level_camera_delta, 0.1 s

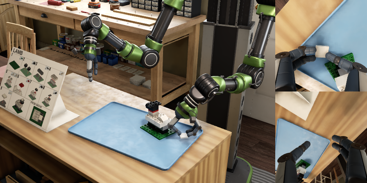R -218 651 1536, 0 100 0, 5 0 100, 58, tips 0 -38 145, 12 37 146, -12 37 146. L 184 803 1250, -6 100 -1, -99 -6 -13, 21, tips 0 19 129, 12 -19 130, -12 -19 130. Base. Camera 827, 0 43 90, 100 1 0

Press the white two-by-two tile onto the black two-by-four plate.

R500500500500500500501t500501499i500500500m500500500 L486453512500512500485t500497499i500503499m500501500 B500500500
